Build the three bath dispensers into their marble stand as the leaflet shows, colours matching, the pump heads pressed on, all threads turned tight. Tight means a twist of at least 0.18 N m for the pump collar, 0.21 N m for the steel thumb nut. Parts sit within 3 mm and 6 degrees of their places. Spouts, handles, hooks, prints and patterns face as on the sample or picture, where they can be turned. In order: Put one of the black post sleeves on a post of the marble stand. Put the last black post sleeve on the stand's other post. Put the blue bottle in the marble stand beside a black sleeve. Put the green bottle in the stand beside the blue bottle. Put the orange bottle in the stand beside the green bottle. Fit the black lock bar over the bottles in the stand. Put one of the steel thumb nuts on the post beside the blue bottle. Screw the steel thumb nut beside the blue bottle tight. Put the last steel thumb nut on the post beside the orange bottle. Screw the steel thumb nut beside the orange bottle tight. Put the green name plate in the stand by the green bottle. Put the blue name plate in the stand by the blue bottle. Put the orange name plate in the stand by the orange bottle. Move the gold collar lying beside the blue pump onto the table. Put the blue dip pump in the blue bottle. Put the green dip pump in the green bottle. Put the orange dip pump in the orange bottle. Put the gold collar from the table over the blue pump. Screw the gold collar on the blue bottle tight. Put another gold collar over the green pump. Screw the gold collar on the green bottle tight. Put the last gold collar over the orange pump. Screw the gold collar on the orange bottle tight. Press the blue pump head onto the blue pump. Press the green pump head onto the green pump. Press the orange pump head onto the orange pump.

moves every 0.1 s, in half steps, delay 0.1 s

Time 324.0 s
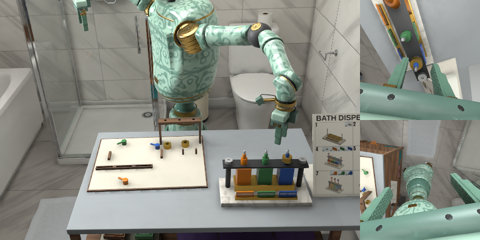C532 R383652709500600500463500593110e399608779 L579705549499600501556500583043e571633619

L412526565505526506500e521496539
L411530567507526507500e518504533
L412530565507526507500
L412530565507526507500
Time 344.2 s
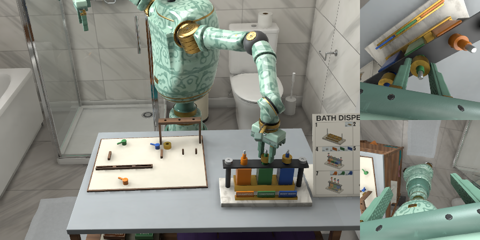C532 R383652709500600500463500593110e399608779 L569722543500600500439500579033e566639610

L498502499500620500500
L497502500500618500500e503506502
L497502500500618500500
L497502500502618501500
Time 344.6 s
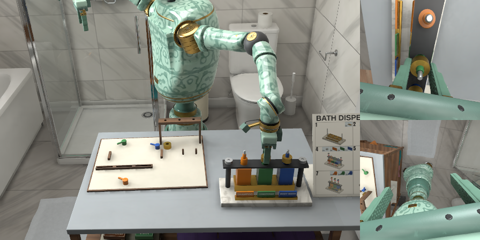C532 R383652709500600500463500593110e399608779 L569722543500600500521500598033e566640610

L499502502502610501500
L499500502500570500500
L499500502500528500500
hold
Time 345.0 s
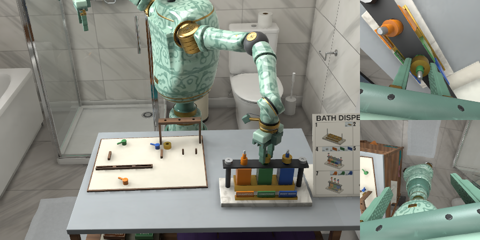C532 R383652709500600500463500593110e399608779 L569722543500600500574500568033e566640610

hold
L499500502502450501510e502506501
L499500502502400501509
L499500502500378500500
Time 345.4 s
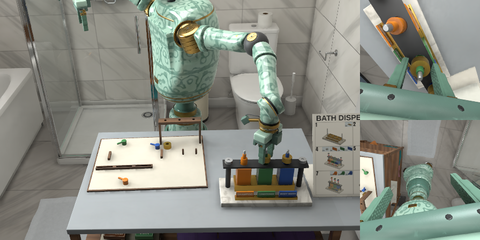C532 R383652709500600500463500593110e399608779 L569723543500600501557500582043e566640610

L500500500500380500500e500500500
L500500500500380500500
L502500501500380500500
L502498501500378500500
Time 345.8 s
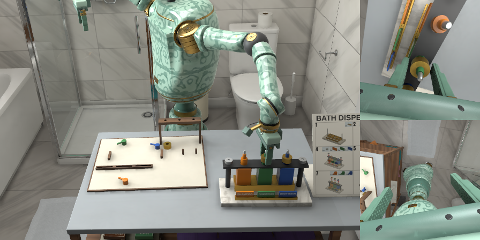C532 R383652709500600500463500593110e399608779 L569723543499600501473499596042e566640610

L500498500500378500500e500498500
L500500500501378498500
L500500500501380498500
L500498500500380500500e500498500
